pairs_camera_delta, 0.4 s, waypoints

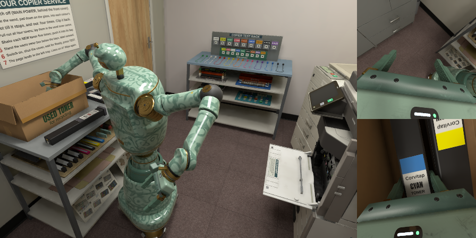R -869 -94 1530, -19 98 8, -92 -20 34, 62. L -121 286 820, -68 69 22, -23 -49 84, 100. Base. Camera 1629, 0 -86 -50

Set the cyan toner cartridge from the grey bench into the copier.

R: position x=+0 y=+6 z=+4 rotation rx=-0.7 ry=-0.4 rz=+0.4 grip=+13 | L: position x=-1 y=-20 z=+43 rotation rx=+0.6 ry=-4.1 rz=-5.7 | base forward=+0 left=+0 turn_left=+0.0
